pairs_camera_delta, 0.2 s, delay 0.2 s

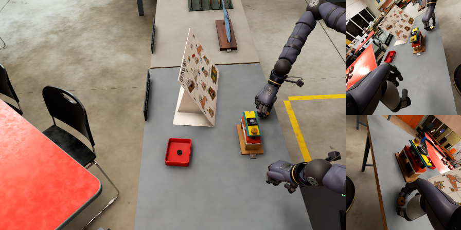R 432 -10 1495, 7 71 70, -71 53 -46, 28, tips 15 25 124, 24 68 126, 6 68 126, -10 40 66, -21 39 60. L 353 227 1055, 7 71 70, 57 55 -62, 13, tips 17 -27 106, 17 -68 108, 7 -43 74, -10 -40 66, -21 -39 59. Base. Camera 1923, -7 -71 -70

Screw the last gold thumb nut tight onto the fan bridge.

R: rotation rx=+0.0 ry=-0.2 rz=-0.2 grip=-9 thumb thumb_x=+0 thumb_y=+1 thumb_z=+0 index index_x=-1 index_y=-5 index_z=+0 middle middle_x=+0 middle_y=-9 middle_z=+0 ring ring_x=+0 ring_y=+0 ring_z=-1 little little_x=+0 little_y=+0 little_z=+0 | L: position x=+0 y=+0 z=+0 thumb thumb_x=+1 thumb_y=+0 thumb_z=+1 index index_x=+1 index_y=+0 index_z=+0 middle middle_x=+0 middle_y=+0 middle_z=+0 ring ring_x=+0 ring_y=+0 ring_z=+0 little little_x=+0 little_y=+0 little_z=+0 | base forward=+0 left=+0 turn_left=+0.0
